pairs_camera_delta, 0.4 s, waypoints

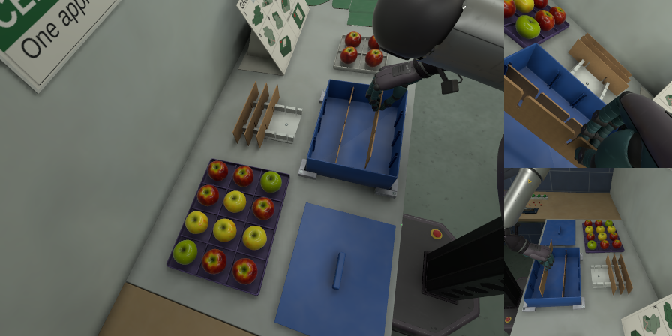R 354 -172 767, 8 48 87, -97 -16 17, 0, tips 16 39 124, 22 54 125, 4 53 125, -13 51 121, -27 50 109. Base. Camera 770, -13 -48 -87

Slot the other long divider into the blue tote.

position x=+0 y=+8 z=+9 rotation rx=-0.1 ry=-0.1 rz=+0.0 thumb thumb_x=+0 thumb_y=+7 thumb_z=-3 index index_x=-1 index_y=-3 index_z=-1 middle middle_x=+0 middle_y=-2 middle_z=-1 ring ring_x=+0 ring_y=+0 ring_z=+1 little little_x=+0 little_y=+0 little_z=+0 | base forward=-1 left=+0 turn_left=+0.0
